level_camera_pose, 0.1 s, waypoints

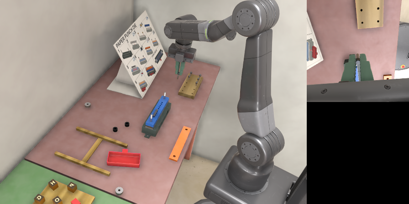R 169 748 1096, 0 100 0, 93 0 -37, 8. Base. Camera 908, 5 65 76, 100 -7 0
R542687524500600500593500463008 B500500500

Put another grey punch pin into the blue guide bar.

R529690502500600500593500463000
